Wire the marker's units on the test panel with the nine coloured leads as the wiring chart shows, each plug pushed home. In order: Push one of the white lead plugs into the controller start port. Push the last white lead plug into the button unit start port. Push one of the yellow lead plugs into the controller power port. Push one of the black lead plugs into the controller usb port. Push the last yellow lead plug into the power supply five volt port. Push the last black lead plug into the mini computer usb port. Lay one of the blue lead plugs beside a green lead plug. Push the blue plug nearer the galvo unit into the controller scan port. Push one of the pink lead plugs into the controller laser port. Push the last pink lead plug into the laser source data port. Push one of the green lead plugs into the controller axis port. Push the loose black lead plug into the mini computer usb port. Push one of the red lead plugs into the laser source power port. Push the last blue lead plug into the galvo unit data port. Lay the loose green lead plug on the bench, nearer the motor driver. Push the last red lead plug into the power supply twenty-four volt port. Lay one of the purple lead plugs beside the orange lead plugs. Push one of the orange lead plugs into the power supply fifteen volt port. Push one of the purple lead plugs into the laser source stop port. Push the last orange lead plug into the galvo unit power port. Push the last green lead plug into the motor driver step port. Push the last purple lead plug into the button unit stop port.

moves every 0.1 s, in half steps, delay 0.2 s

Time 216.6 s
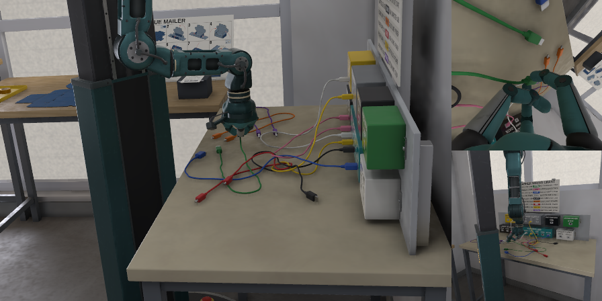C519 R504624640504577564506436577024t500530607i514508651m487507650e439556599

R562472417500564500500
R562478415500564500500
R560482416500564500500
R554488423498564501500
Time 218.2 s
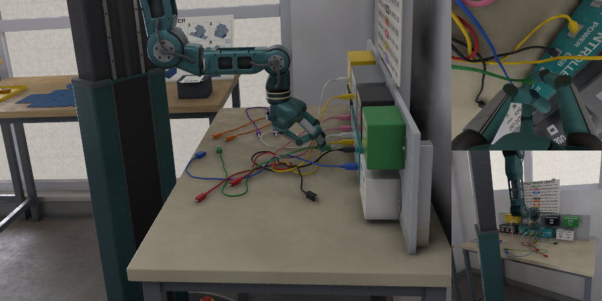C519 R551626592564577491576436490023t500529607i514508651m487507650e463557603

R512514508
R503506503
hold
hold
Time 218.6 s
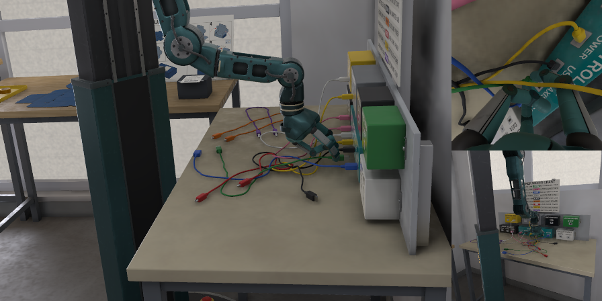C519 R558633595565576492575435491024t500530607i514508651m487507650e471556602

hold
hold
hold
hold
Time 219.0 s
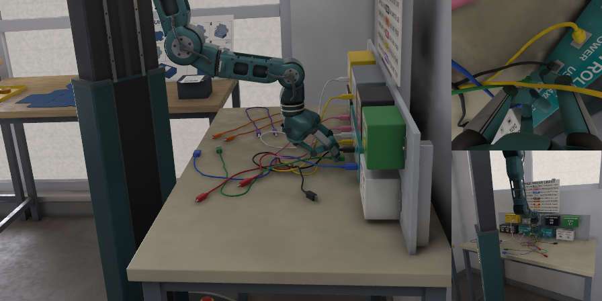C519 R558633595565576492575435491023t500529607i514508651m487507650e471556602

R500498496
R503496492499498498500
R504496490
R504496490
R504496490499498498500
